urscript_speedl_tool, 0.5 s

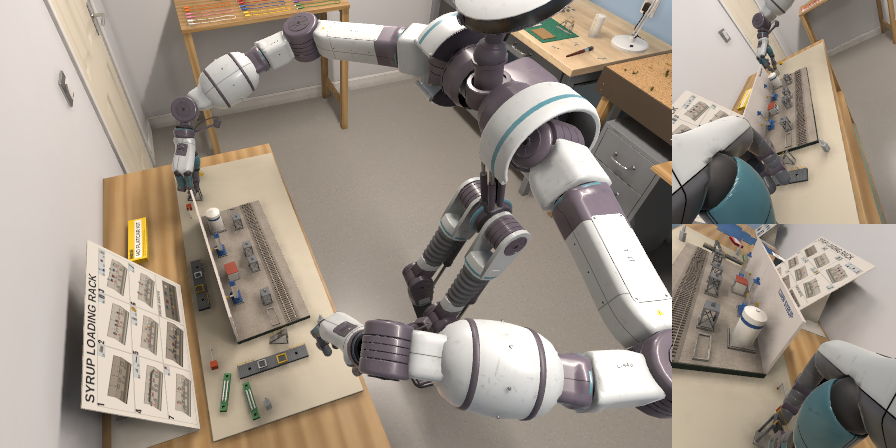R -479 1019 1101, 0 100 -6, -15 -6 -99, 1, tips 22 43 153, 24 74 155, 8 55 93. L 10 877 434, 0 100 0, 68 0 -73, 51, tips 22 -22 153, 30 -93 155, 6 -94 155. Base. Camera 1958, -1 74 68, 100 1 0

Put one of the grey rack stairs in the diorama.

speedl(in_tool([0.000, 0.002, -0.034, 0.00, 0.00, 0.00]), a=5) # right
rq_move(254) # right
set_thumb([0.000, 0.005, -0.003]) # right
set_index([-0.001, -0.006, -0.003]) # right
set_middle([0.000, 0.000, -0.013]) # right
speedl(in_tool([0.000, 0.000, 0.000, 0.00, 0.00, 0.00]), a=5) # left
rq_move(146) # left
set_thumb([0.000, 0.000, 0.000]) # left
set_index([0.000, 0.000, 0.000]) # left
set_middle([0.000, 0.000, 0.000]) # left
set_base([0.000, 0.000, 0.000])
